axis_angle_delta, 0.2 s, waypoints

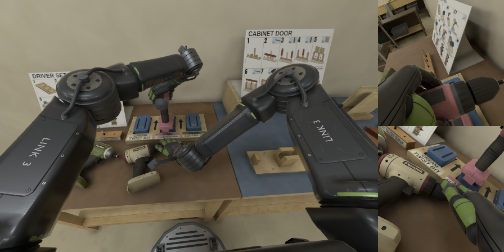R 394 54 34, 0 22 -98, 96 28 6, 29, tips 56 104 74, 26 143 97, 4 154 102, -18 145 97, -40 123 85. L 622 66 211, 33 8 -94, 2 -100 -7, 43, tips 9 -15 124, 21 -73 125, 4 -72 126, -12 -71 122, -28 -77 109. Base. Camera 106 -8 538, 70 -6 -72, -9 -100 0

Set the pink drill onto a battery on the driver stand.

right position: 0.0 0.0 0.0; rotation: 0.73 0.57 -0.37 0.6; gripper: 3.0; thumb: 0.0 0.0 0.0; index: 0.0 0.0 0.0; middle: 0.0 -0.1 0.0; ring: 0.0 0.0 0.1; little: 0.0 0.0 0.0
left position: 0.3 -0.1 -0.5; rotation: -0.46 0.08 0.88 2.1; gripper: 3.0; thumb: 0.5 -4.8 -1.8; index: -0.1 2.3 -0.7; middle: 0.0 1.2 -0.4; ring: 0.0 0.8 -0.3; little: 0.0 0.3 0.0
base: 0.0 0.0 0.0
